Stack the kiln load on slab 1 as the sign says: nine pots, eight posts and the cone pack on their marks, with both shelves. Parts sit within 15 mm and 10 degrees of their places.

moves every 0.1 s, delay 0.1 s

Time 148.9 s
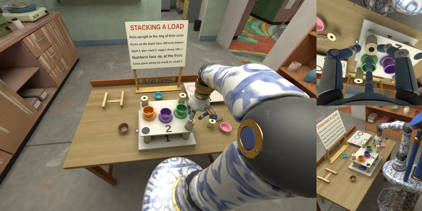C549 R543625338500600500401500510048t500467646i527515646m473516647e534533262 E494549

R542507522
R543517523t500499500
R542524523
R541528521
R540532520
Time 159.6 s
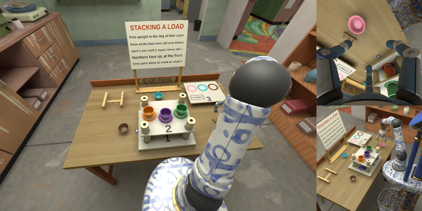C549 R595644352499600500408499460090t500447647i545526646m454526647e549543298 E494549

R530546506500496499500
R521546504501496499500e528522516
R511538502501497499500e525516507
R505528501e519511502
R501518501e512507501
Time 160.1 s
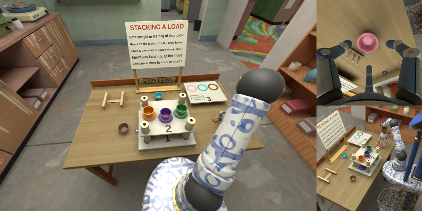C549 R609667355499600499412499453090t500447647i545526646m454526647e565555309 E494549

R500510501e508504500
hold
R500501500
hold
R500500500500499500500
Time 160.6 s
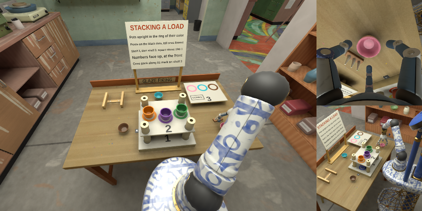C549 R610671355500600500412500453090t500447647i545526646m454526647e567556309 E494549

hold
hold
R500508500
R500516500e510507501
R501520501e512509502
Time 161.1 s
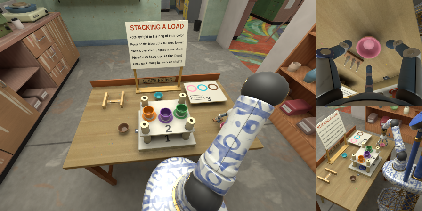C549 R610673355500600500412500452090t500447647i545526646m454526647e568557309 E494549

R500519500e511509502
R499513500e509506500
R500507500e506503499
R501503500e503501499
hold
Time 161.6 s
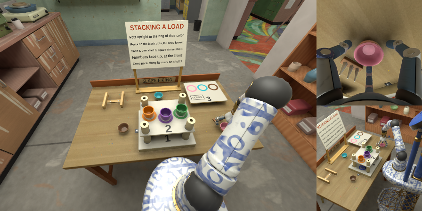C549 R610680355500600500412500452090t500447647i545526646m454526647e573561310 E494549

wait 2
Rt500506500i495497500m505497500
Rt500511500i490494500m510495500
Rt500512500i489494500m511494500
Rt500512500i490494500m511494500
Rm507496500
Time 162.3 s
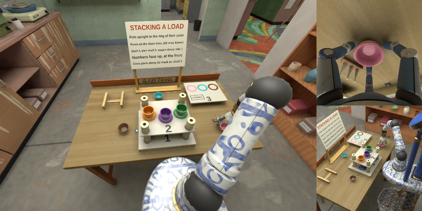C549 R610680355500600500412500452072t500456647i538522647m461522647e573561310 E494549

Rt500504499i495497499m505497499
Rt500507498i489494497m510494497
Rt500512497i483491495m516491495
R499495500t500512497
R499488500i485491496m514492496
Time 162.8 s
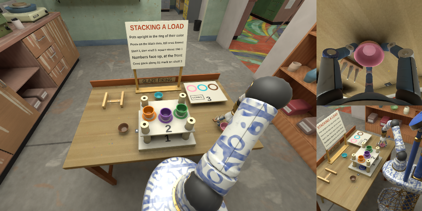C549 R610680355500600500412500452061t500462646i533519646m466519646e573561310 E494549

R494480500
R485474500
R471475500
R460482501
R453491501
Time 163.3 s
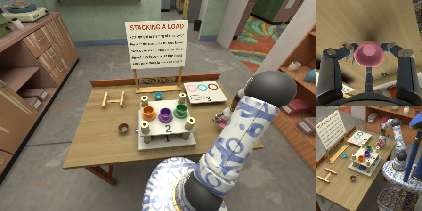C549 R601669355500600500412500452060t500462646i533519646m466519646e567554306 E494549

R451498501
R452506501
R455512501
R465517501
R478520501
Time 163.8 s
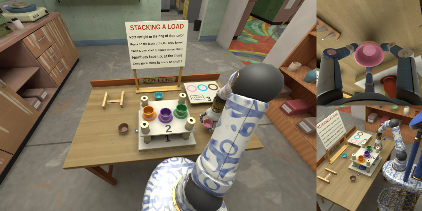C549 R577671356501600500412500452060t500462646i533519646m466519646e555548305 E494549

R489520500
R496516500
R499511500
R501507500
R501504500
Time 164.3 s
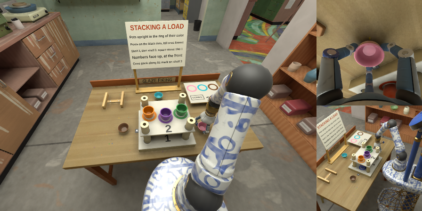C549 R573680356500600500412500452060t500462646i533519646m466519646e555552310 E494549

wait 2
Rt500508498i489492497m511494497
R500499500t500503499i496497499m504498499
Rt500499500i501500500m499500500
R500498500t500499500i501501500m499501500
R500498500t500498500i501501500m498501500
R500496500t500498500i502501500m498501500
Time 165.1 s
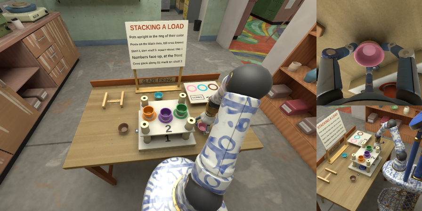C549 R573680356500600500412500452064t500460646i535520646m465520646e555552310 E494549

R500489500500501500500t500494500i505503500m495503500
R501479501t500490500i510506500m491506500
R508468504500502500500t500490500
R517462508500504500500
R530467515500506500500
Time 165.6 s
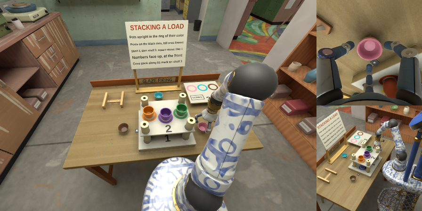C549 R574672357500600500412500453082t500451646i542525646m458525646e554548306 E494549

R540477521500507500500e510507506
R547489524500507500500e516516516
R549498525500507500500
R547505524500507500500
R543508522500507500500
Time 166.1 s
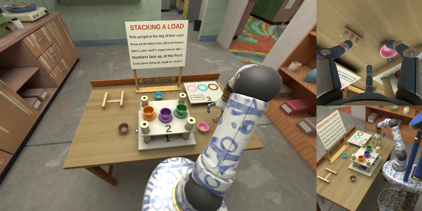C549 R594661367500600499407500464088t500448646i545526646m456526646e560553309 E494549

R532508517501505499500
R523507511501504499500
R513504507
R507502504
hold
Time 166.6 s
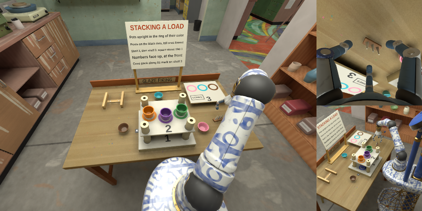C549 R610665375500600499404500473088t500448646i545526646m456526646e569564317 E494549

R501500500
hold
R500500500500501500500
hold
hold
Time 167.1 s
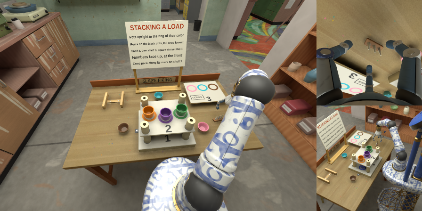C549 R611665376500600500404500473088t500448646i545526646m456526646e569564317 E494549

R498506500t500503500i497498500m503498500
R496513501t500509500i493496500m507495500
R496520501t500512500i489494500m511494500
R498526500t500512500i490494500m510494500
R500528500t500503500i496497500m504498500
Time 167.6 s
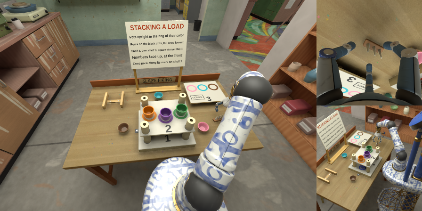C549 R609671376500600500404500473070t500457646i538522646m463522646e570566318 E494549

R500525500t500501500
R500519500t500501500i499499500m501499500
R500514500t500507499i492496499m507496499
R500509500t500502500i498499500m501499500
R500505500t500503500i496498500m504498500
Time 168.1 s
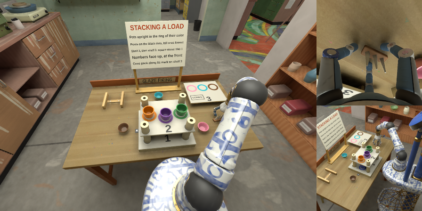C549 R609683376500600500404500473055t500464646i531518646m469518646e572572321 E494549

Rt500499501i502501501m498501501
hold
Rt500499500
hold
Rt500503500i497498500m503498500
Rt500509500i492495500m508496500
Rt500512500i489494500m511494500
Rt500512500i489494500m511494500
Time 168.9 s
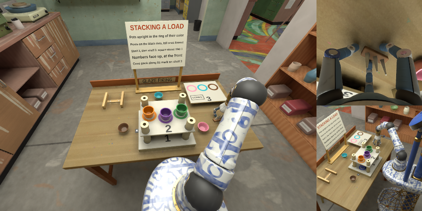C549 R609683376500600500404500473048t500468647i528516647m472517647e572572322 E494549

Rt500512500i489494500m511494500
Rt500502500i496498499m503498499
Rt500505497i492495496m507495496
Rt500509495i487492493m513492493
R500499500t500512494i485492492m515491492
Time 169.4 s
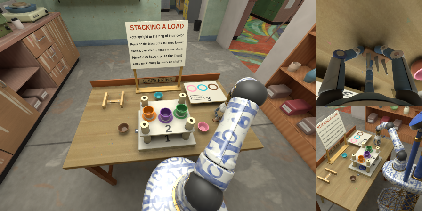C549 R609683376500600500404500473030t500477647i519511647m480512647e572572322 E494549

R499491500m514493493
R496482500t500510496
R484477502
R471476506
R458482509
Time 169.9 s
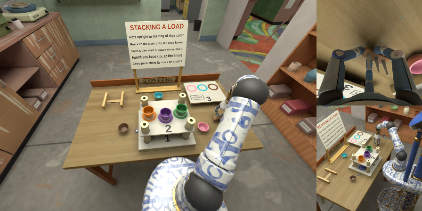C549 R605676377500600500404500473027t500479645i518510646m481511646e567566320 E494549

R451491510
R450500510e473492506
R453508509
R465516507
R479521504
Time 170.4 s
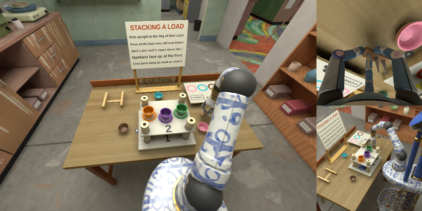C549 R583674381500600500404500473027t500479645i518510646m481511646e557562321 E494549

R491520502
R496515500
R499510500
R500506500
R501503500
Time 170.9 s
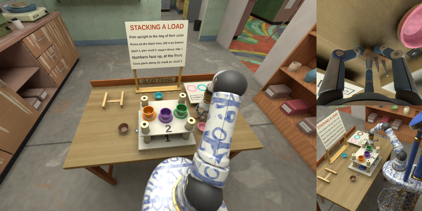C549 R577683382500600499404500473027t500479645i518510646m481511646e555566325 E494549

hold
hold
hold
R500499500t500507497i490495495m511495495
Rt500503499i496498499m504498499
R500498500t500499500i501500500m499500500
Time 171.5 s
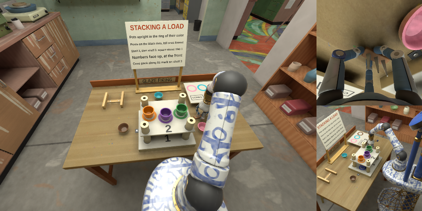C549 R577683382500600500404500473027t500479645i518510646m481511646e555566325 E494549

Ri501501500m499500500
R500498500t500498500i501501500m499501500
R500497500t500498500i501501500m498501500
R500490500t500494500i506503500m495503500
R500481500t500488501i511506500m490506500
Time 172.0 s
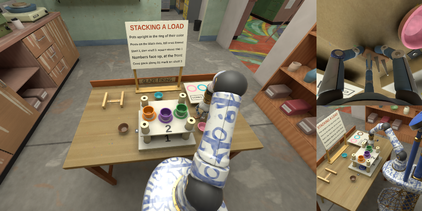C549 R577682382500600500404500473033t500476646i521512646m478512646e555565324 E494549

R502469500i510506500
R505459501
R513455501t500497500
R521455501
R526459502
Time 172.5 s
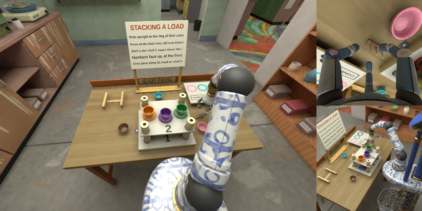C549 R580666383500600500404500473055t500464647i531518646m469518646e554559319 E494549

R525464502
R520474502
R514482501
R509490501
R504494501
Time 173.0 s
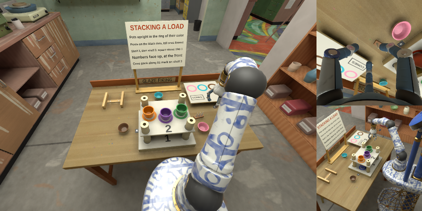C549 R591649384500600500404500473056t500464646i531518646m468518646e558557315 E494549

hold
hold
hold
hold
R496504499501504503500
R489509498501512508500
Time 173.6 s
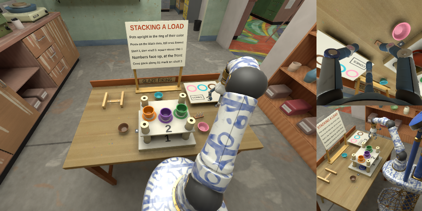C549 R592648384500600500404500473056t500464646i531518646m468518646e558557315 E494549

R482514498500522513500
R474517498499530518500
R467518499498539524500
R463516502495547529500
R462513505491554535500
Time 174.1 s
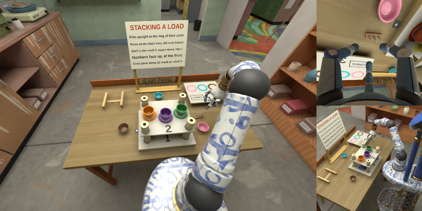C549 R578656383470595506408470526056t500464646i531518646m468518646e563559315 E494549

R463507510486558539500
R468501515481562545500
R477494519477564549500
R489490522474563553500
R502487524472561558500
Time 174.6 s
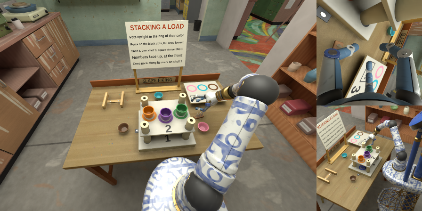C549 R561656390433566534501455589056t500464646i531518646m468518646e571563314 E494549

R517487524472558561500
R529489520473554562500
R538493515476549562500
R544498509480544561500
R546502503485539556500
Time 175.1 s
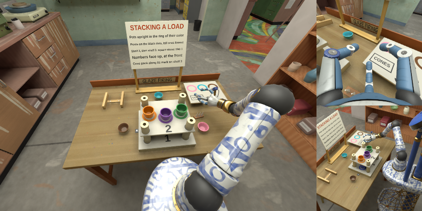C549 R571650403445524580577551538056t500464646i531518646m468518646e583569310 E494549

R544506498488534550500e516509490
R539508495492528543500e512507493
R531509494495522534500e509506494
R523507494497516525500e507504495
R514504495498510515500
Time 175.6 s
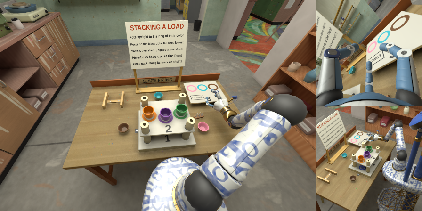C549 R593652403483511598516598492056t500464646i531518646m468518646e590573305 E494549

R506502497499505507500
hold
hold
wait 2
Rt500506500i501501500m499501500
Rt500512500
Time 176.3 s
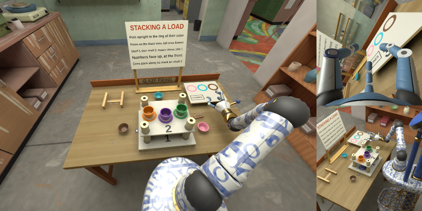C549 R597653401490511599501599489056t500464646i531518646m468518646e592574304 E494549

hold
hold
Rt500502500
hold
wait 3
R499509501
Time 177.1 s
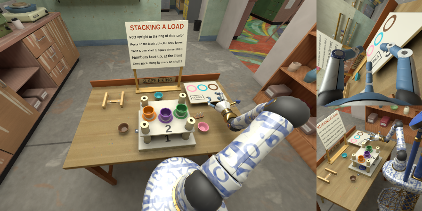C549 R597653401490511599501599489050t500475646i532519646m467519646e592574304 E494549

R499520501
R499533502
R498541503500500499500
R498541504
R498535507
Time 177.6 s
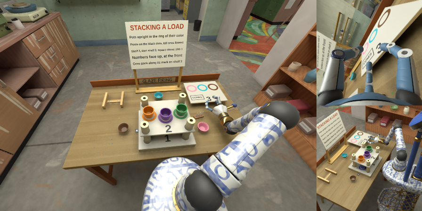C549 R596668403490510599501599490050t500475646i532519646m467519646e596588310 E494549

R498521513
R497508521
R497501525
R498500526
R498500527
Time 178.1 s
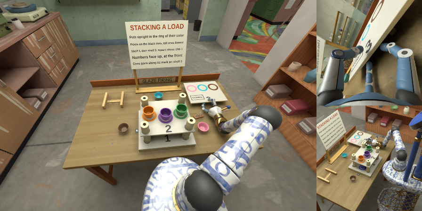C549 R595676411490510599502599490050t500475646i532519646m467519646e595595315 E494549

R497499527
R497499525
R498499521501501500500
R499497513503500500500
R500495505505500501500
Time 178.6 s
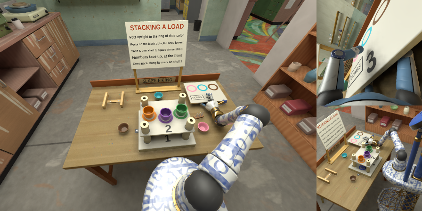C549 R594676424490510599502600490050t500475646i532519646m467519646e592600320 E494549

R500494500506500501500
R500494499506500501500
R500495499505500500500
R500495499i500497500
Ri501494500m500495500
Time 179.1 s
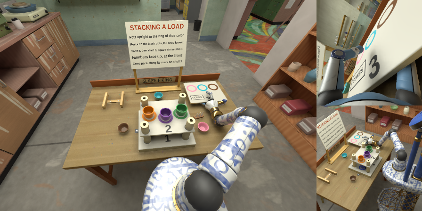C549 R594673425490501600500600499052t500475646i532521647m467521646e592603320 E494549

R500497500501500500500i501491500m500492501
Ri500488500m500490501
Ri500487499m500489500
Rt500510500i499488499m500490499
R500499499t500522494i499492498m500494498
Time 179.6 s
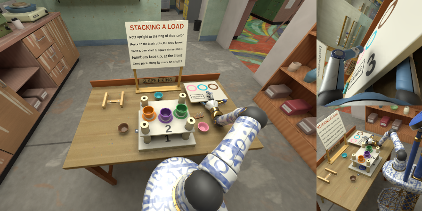C549 R594673425490500600500600500048t500476647i533515647m467515648e592604320 E494549

Rt500529485i499497498m501500498
Rt500531475i499503498m501506497
Rt500529472i499506498m501509497
Rt500526471i499504499m500506498
Rt500523470i499497501m500500501
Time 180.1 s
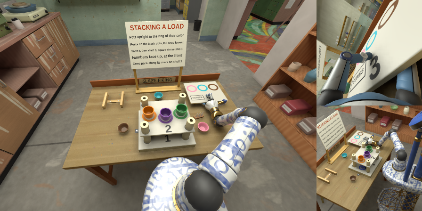C549 R594673425490499600500600501040t500503635i532524645m468524644e593604320 E494549

Rt500522469i500490503m499492504
Ri500482503m501483503
hold
hold
hold
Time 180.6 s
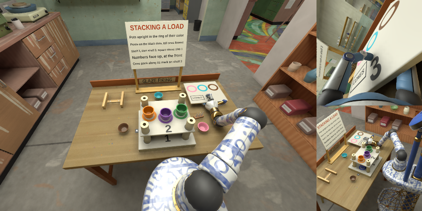C549 R594673425490498600500600502039t500503635i533524648m467523647e593604320 E494549

hold
R500494500501500500500
R500489500503500500500
R500484499505500500500
R500480498508500500500
R499477498510500501500
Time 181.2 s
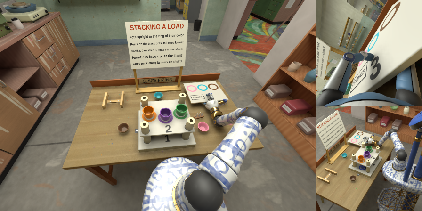C549 R594669424491494599500600506042t500505634i533525648m467526648e593603319 E494549

R499474499511500501500
R499472499510500501500i500489497m500488498
R500472499508500500500i502484496m500482496
R500467499i502482496m501480496
R500460500504500500500t500520471i497479496m505478496
